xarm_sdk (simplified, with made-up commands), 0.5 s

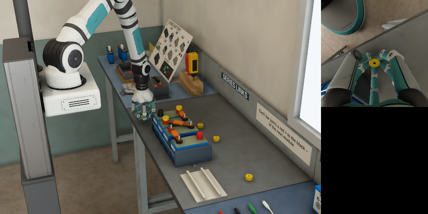R 419 270 884, 0 0 -100, 99 15 0, 21, tips 0 -18 146, 18 -6 146, 11 14 147, -11 15 146, -18 -5 146. Base. Camera -42 -1555 1858, 26 86 -44, 95 -30 -3
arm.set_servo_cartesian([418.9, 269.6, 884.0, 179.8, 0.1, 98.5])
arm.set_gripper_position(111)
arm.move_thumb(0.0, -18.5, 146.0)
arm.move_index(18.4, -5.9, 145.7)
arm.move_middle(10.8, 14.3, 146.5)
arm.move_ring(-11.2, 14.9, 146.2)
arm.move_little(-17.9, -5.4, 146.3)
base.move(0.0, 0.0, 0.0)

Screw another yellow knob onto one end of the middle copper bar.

arm.set_servo_cartesian([427.1, 221.2, 981.1, 179.6, 0.0, 139.9])
arm.set_gripper_position(33)
arm.move_thumb(0.0, -6.2, 139.5)
arm.move_index(2.2, -0.2, 136.5)
arm.move_middle(-0.3, -0.4, 136.3)
arm.move_ring(-0.6, 1.1, 136.7)
arm.move_little(-0.4, 0.1, 135.9)
